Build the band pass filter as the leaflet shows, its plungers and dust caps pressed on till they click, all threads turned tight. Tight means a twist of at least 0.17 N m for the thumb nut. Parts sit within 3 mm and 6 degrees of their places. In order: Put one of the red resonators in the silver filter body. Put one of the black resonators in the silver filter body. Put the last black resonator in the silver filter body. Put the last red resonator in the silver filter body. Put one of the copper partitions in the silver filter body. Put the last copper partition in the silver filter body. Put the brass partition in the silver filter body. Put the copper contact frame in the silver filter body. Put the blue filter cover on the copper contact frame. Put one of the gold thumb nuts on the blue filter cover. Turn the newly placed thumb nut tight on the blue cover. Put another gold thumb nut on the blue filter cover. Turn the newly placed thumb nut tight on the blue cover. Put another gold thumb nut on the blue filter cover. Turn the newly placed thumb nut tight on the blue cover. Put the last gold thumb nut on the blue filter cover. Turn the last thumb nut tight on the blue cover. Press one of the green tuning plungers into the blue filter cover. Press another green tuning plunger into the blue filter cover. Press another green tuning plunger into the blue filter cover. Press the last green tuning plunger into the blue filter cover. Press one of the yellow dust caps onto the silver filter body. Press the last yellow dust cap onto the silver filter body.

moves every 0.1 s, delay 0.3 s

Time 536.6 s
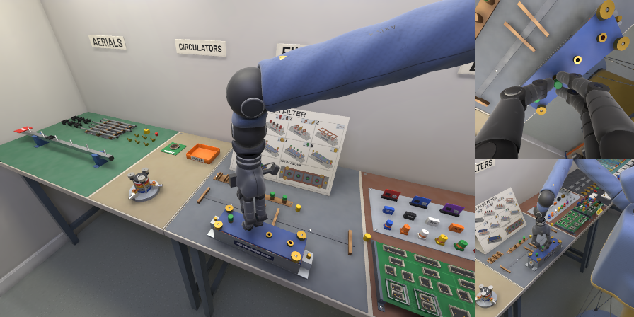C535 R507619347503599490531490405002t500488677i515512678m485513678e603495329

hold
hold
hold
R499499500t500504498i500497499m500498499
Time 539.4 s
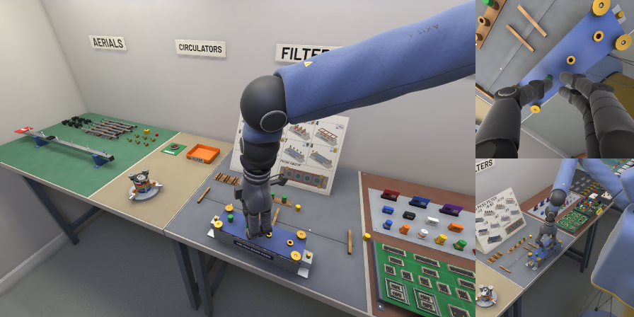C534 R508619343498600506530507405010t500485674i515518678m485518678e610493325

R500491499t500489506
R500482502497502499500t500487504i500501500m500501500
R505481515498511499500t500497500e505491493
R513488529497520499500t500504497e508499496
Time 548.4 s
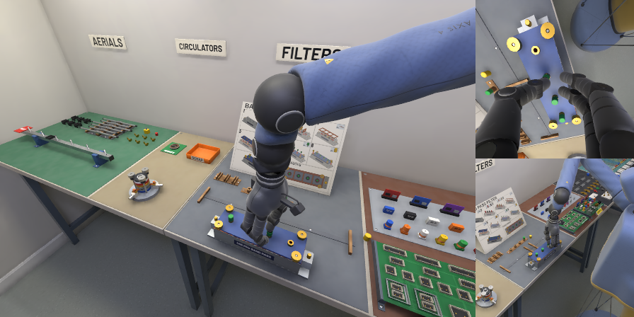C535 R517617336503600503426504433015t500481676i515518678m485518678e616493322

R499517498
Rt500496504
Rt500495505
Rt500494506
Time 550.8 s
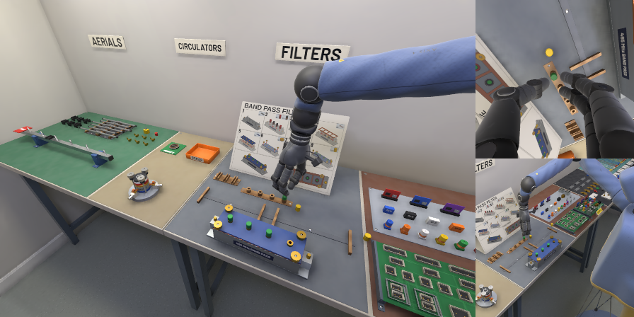C535 R542627386492600494419490442018t500479677i515519678m485520678e628508321

hold
R499507501
R500515502499501499500
R500516501
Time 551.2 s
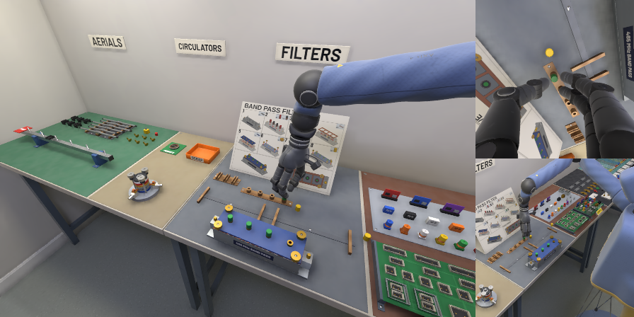C535 R542627386493600495419491441018t500479677i515519678m485520678e628508322

R499512500
R499507500
R499504499
R499502499
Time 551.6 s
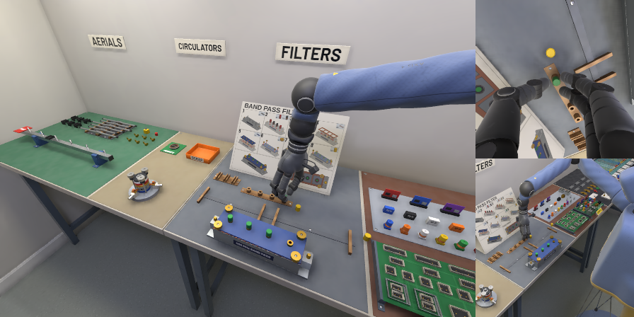C535 R542634386493600494419491442018t500479677i515519678m485520678e627512324

hold
hold
Rt500505500i500494500m500495500
hold
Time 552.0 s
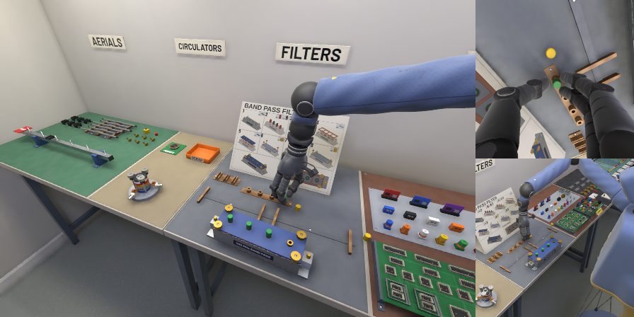C535 R542635386493600494419491442018t500479677i515519678m485520678e627513324

Rt500505500i500494500m500495500
Rt500505500i500494500m500495500
Rt500505500i500494500m500495500
Rt500499500i500499499m500495500
Rt500502499i500497498m500498499
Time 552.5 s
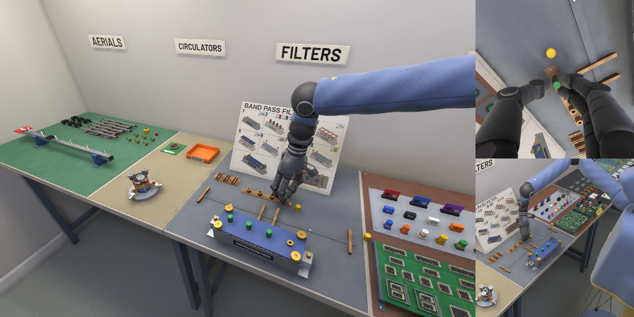C535 R542635386493600494419491442007t500484677i515513679m485515678e627513324

Rt500505498i500495498m500497498
Rt500507497i500495498m500497498
Rt500505498i500496499m500498499
hold
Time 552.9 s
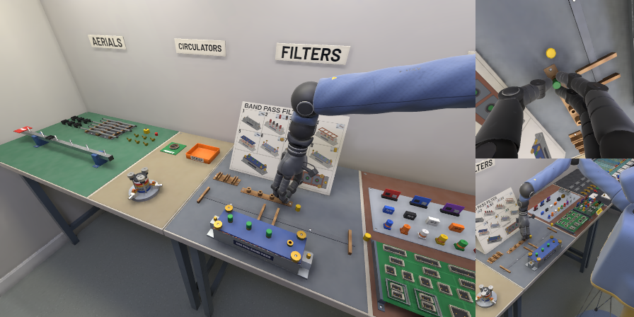C535 R542635386493600494419491442004t500485677i515511678m485512678e627513324

hold
R499491499
R499482499
R498470498501503500500m500497499e501484493
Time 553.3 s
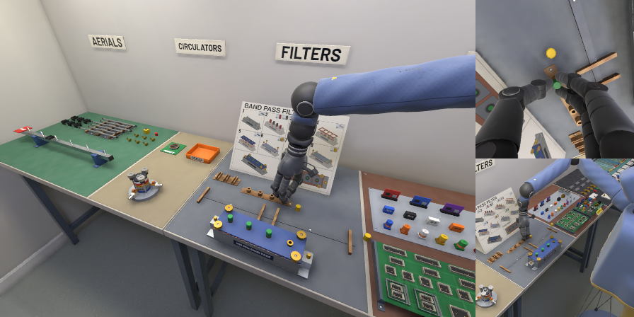C535 R542635386493600494419491442003t500486676i515510678m485512678e627513324

R498462495501507500500e504481489
R497458485500514501500t500505498i500496498e512483484
R495464472500521502500e520490481
R494476459500524502500t500506498i500495498m500496499e525497480
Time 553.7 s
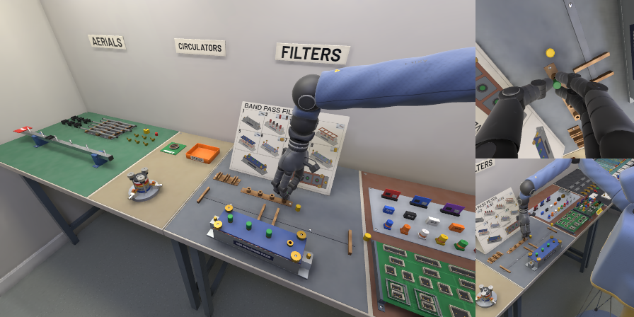C535 R542626386493600496417492445003t500486676i515510678m485512678e628507320

R492489450500525502500e527504481
R491496446500526502500e525507482
R491499445500526501500e522507484
R491500445500526501500e519506486
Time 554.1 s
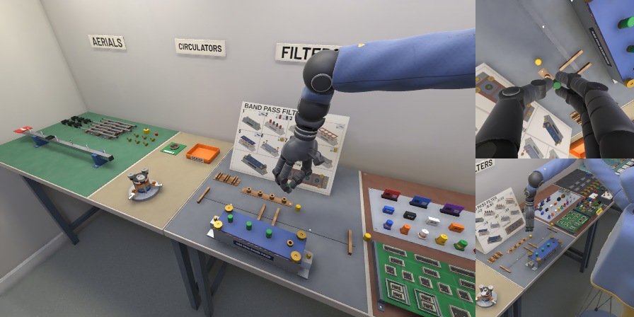C535 R540614373490599499404490473002t500486676i515510678m485512678e638504312

R490500445501526501500e515503488
R491501448501525501500e510501491
R491504451500524501500e506499495
R494508466500518501500
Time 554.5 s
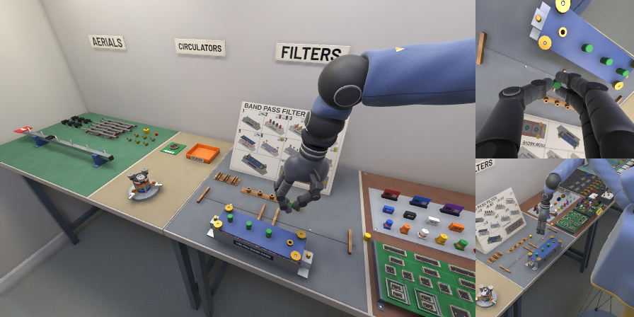C535 R537613350489599506401489511002t500487676i515510678m485512678e645505306

R496510480500512501500
R497507491499506500500
hold
R498499499499500500500
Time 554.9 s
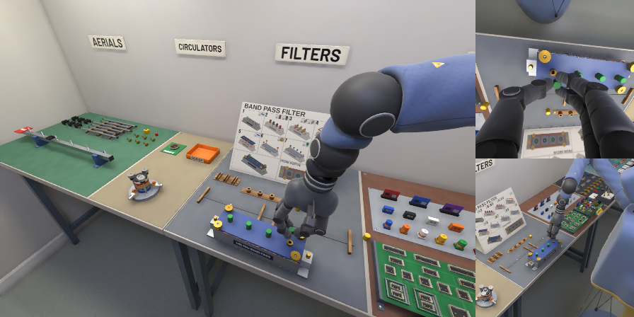C534 R535616333491599511409487540002t500487676i515510678m485512678e646505306

hold
hold
R499501501497499498500
R500503503495499496500
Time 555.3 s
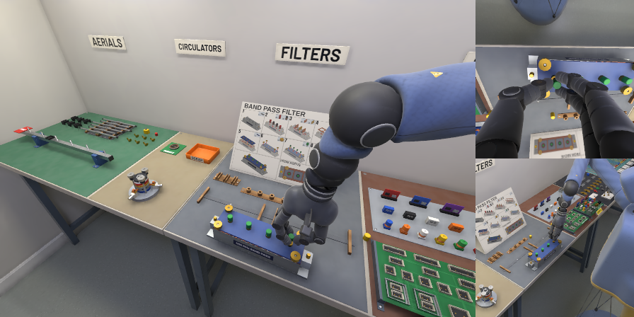C535 R534617331491599511411487544002t500487676i515510678m485512678e645505306

R499505503496500497500
R499506501
R499506499
R499506499
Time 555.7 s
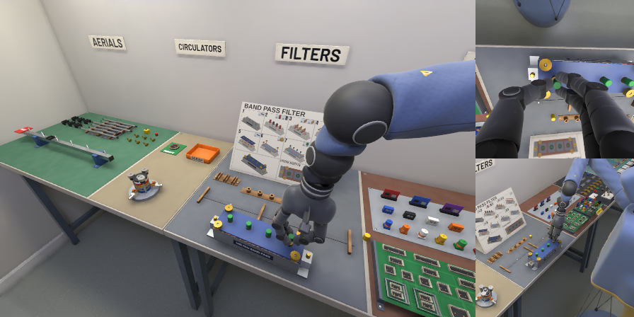C535 R535619332494600505410492543002t500487676i515510678m485512678e642505309

hold
hold
R498499499t500504498i500496498m500497498
hold
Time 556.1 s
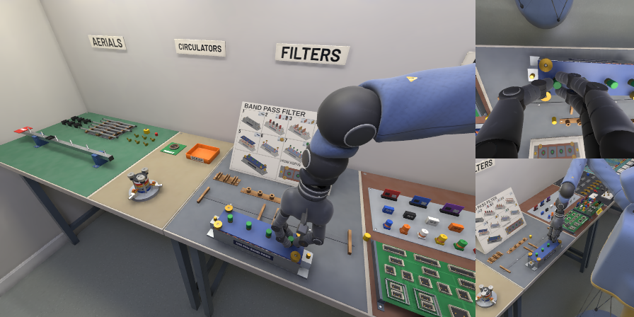C535 R535621332494600505410492544002t500487676i515510678m485512678e642507310

R499499499
Rt500503498i500499499m500499499
Rt500498500i500504500m500503500
Rt500495500i500507500m500506500
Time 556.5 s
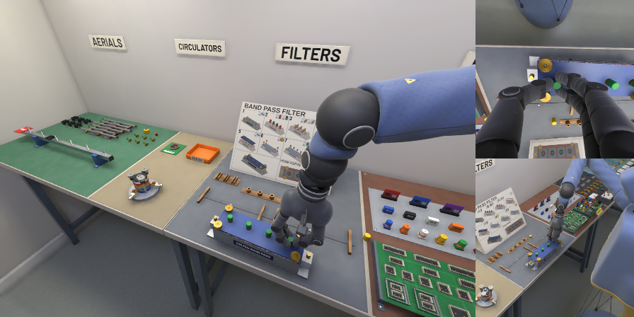C535 R535621332494600505410492544002t500486676i515510678m485512677e642507310

Rt500494501i500507501m500506501
Ri500506501m500505501
Rt500498500i500503500m500502500
R499495499i500501500
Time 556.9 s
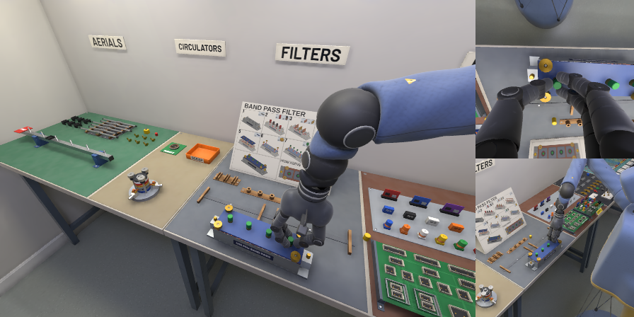C535 R535621332494600505410492543009t500483676i515515678m485516677e642507310

R498491500500500499500
R494489502498500497500e488478500
R489489504496500495500e472466505
R486491506496500494500e468472510
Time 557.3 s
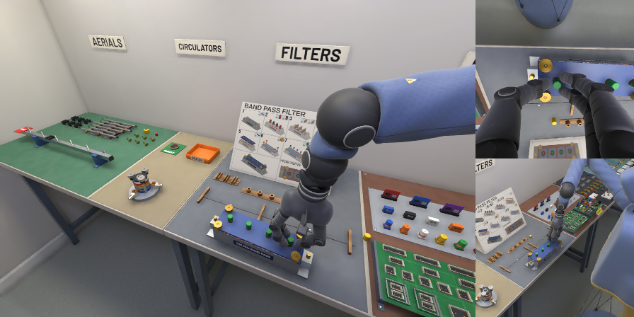C535 R535620332494600505410492544016t500480676i515518678m485518678e642506310

R485496506496500495500e472486513
R491501503497500497500
R496503501
R499507499
